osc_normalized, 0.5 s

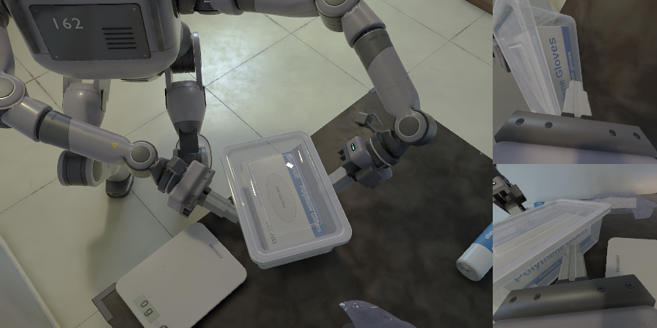R 529 292 46, 47 85 -25, 88 -48 3, 0. L 480 476 46, 16 -67 -72, 15 74 -66, 0. Camera 942 291 829, -56 3 -83, 4 100 1

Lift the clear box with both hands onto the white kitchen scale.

[-0.002, 0.009, 0.190, 0.011, 0.002, 0.005, 1.00, 0.004, -0.009, 0.183, 0.000, 0.000, 0.000, 0.89]
